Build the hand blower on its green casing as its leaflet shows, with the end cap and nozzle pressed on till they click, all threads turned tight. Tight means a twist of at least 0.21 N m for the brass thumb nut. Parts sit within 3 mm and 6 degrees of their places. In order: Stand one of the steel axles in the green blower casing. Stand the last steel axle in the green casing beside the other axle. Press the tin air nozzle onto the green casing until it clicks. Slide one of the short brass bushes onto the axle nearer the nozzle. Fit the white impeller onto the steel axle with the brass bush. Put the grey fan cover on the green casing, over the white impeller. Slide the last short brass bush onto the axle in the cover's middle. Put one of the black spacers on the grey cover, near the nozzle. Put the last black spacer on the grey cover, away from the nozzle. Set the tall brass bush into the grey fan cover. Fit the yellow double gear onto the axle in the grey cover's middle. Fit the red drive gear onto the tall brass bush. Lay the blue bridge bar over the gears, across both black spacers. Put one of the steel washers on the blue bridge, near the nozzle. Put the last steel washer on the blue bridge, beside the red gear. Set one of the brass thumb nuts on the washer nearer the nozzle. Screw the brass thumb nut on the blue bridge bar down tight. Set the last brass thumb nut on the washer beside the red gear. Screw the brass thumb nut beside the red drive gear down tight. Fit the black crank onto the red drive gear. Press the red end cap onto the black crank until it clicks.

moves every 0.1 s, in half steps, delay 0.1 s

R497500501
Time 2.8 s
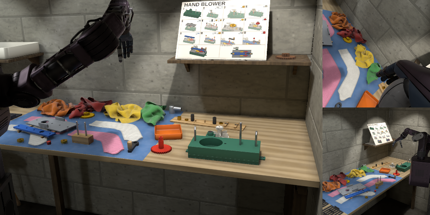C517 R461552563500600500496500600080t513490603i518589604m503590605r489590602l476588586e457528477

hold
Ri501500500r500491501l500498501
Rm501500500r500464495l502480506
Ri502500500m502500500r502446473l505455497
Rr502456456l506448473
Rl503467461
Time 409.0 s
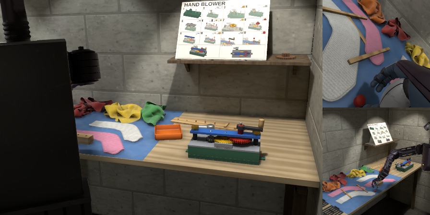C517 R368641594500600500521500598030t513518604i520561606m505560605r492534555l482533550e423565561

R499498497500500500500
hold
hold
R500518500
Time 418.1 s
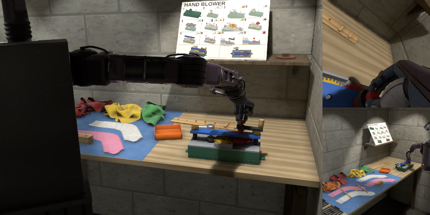C517 R573614547502600498568500573010t512527604i520548605m506551605r492536547l482535543e519552478

Rt502512496
R497500501t502513496i499494498
R497504501
R497506501
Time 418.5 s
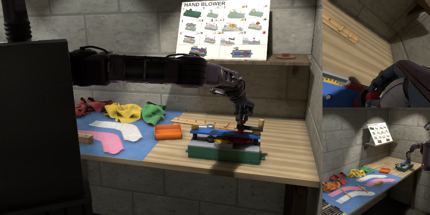C517 R573615547502600498568500573010t512527604i520548605m505551604r492536547l482535543e519552478

Rt501514496i498493498m500494498
Rt502516495i498492498m500493498
Rt502518494i498491497m500492497
hold
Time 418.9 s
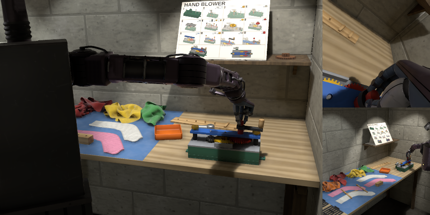C517 R573615547502600498568500573010t512527604i520548606m505551605r492536547l482535543e519552478

Rt503523491i497488495m500489495
Rt503526489i497487494m500488494
hold
R496504499
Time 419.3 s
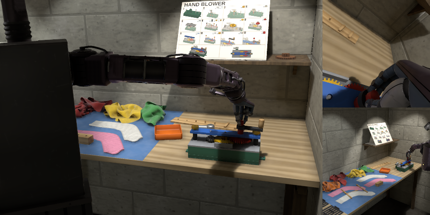C517 R573615547502600498568500573009t512527604i520548605m505550605r492536547l482535543e519552478

R496506499
R498510499
R497512501
R498512499
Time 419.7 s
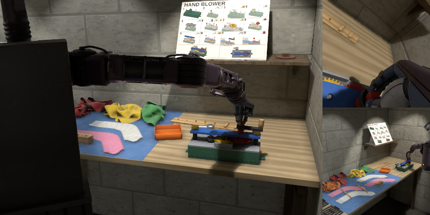C517 R573616547503600499568499573009t512527604i520547605m506550604r492536547l482535543e519552478

R498512499
hold
R498512499
Rt505526489m499489495
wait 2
R498506499
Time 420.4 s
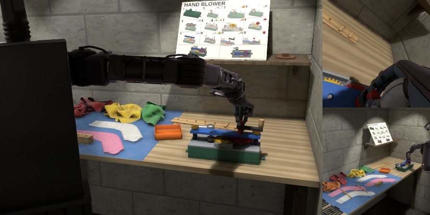C517 R573616547503600499568499573009t512527604i520547605m505550604r492536547l482535543e519552479

R498500499
R498498499
R498496499
R498494499
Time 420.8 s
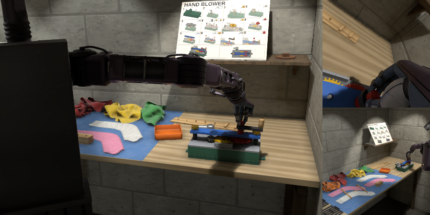C517 R573616547502600498568500573009t512527604i520547605m505550604r492536547l482535543e519552478

R498492499
Rt506526488i497488495
hold
hold
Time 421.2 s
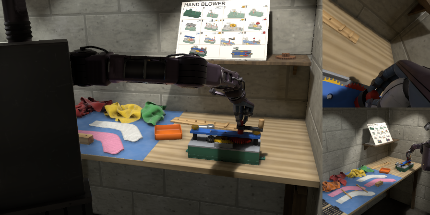C517 R573615547502600498568500573009t512527604i520548605m505550605r492536547l482535543e519552478

R497498501
R497500501t503520492i499490496m500491496
R498500499t501507498i500496499m500497499
Rt500499500i500501500m500501500
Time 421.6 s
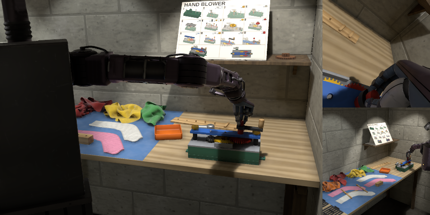C517 R573615547502600498568500573009t513527604i519548605m505550605r492536547l482535543e519552478

R497500501t500497500i500503500m500503500
Rt500495500i500505500m500505500
Rt500492500i500511500m500510500r500499504l501498502
Rt500494500m500507500r500499503l500499502
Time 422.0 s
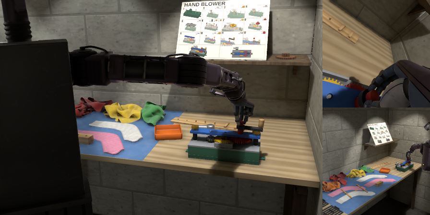C517 R573616547502600498568500573016t513524604i520551605m505553605r492536547l482535543e519552478

Rt500497500i500506500m500504500r500498506l500499504
Ri500501500r500500503l500499502
Rr500500503l501498503
Rt500501500r500500502l501499503
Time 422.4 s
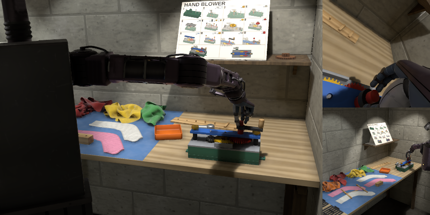C517 R573616547502600498568500573029t513518604i520560606m505560605r492534552l482534546e519552478

Rl500500503
Rr500500502l500500501
Rr500500501l500500501
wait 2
R497478501t500488500i500512500m500512500
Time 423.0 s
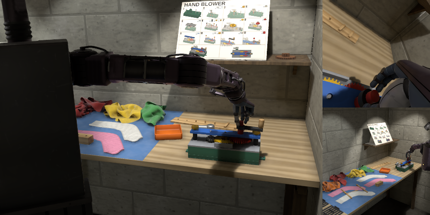C517 R573616547502600498568500573028t513519604i520560606m505560605r492534555l482533550e519552478

R497456501t500486500i500513500m500513500
R496440501
R496432501
R496440501
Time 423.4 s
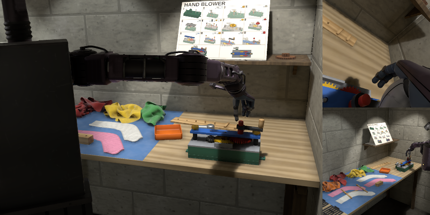C517 R573608547502600498568500573052t513507604i520571606m505572605r492534555l482533550e519549476

R497454501
R497476501
hold
hold
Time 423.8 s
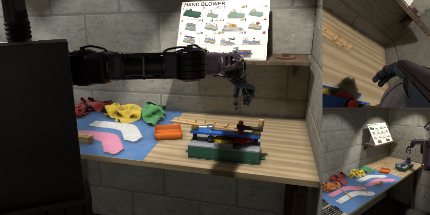C517 R573598547502600498568500573055t513505604i520573606m505573605r492534555l482533550e519546475

hold
hold
hold
hold
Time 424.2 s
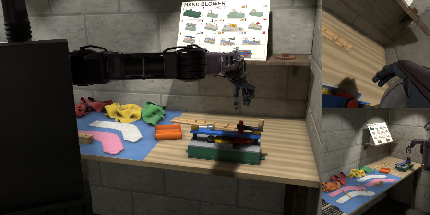C517 R573598547502600498568500573055t513505604i520573606m505573605r492534555l482533550e519546475

hold
hold
hold
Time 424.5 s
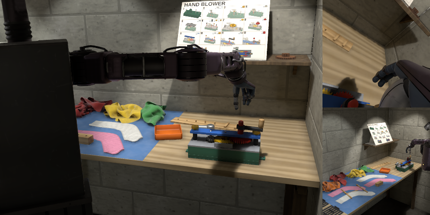C517 R573598547502600498568500573055t513505604i520573606m505573605r492534555l482533550e519546475

hold
hold
hold
hold
hold
hold
R497498501
done
